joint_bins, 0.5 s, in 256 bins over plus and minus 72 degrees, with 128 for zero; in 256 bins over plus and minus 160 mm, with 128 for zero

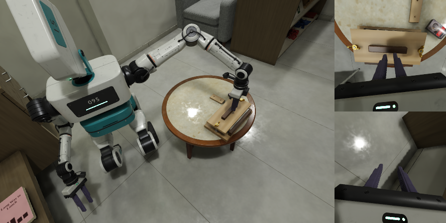R joints -35 6 12 119 18 -51 110, 333 -323 322, 57 0 -82, 71 -49 50, 50. L joints -1 110 -34 76 121 -65 4, 302 673 551, -1 -1 -100, -52 85 -1, 20. Torso joints 14. Base. Camera 785 149 1364, -62 16 -77, 41 90 -14

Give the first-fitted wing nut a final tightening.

128 128 128 128 128 128 128 99 119 130 126 116 141 130 196 41 129 128 128 128
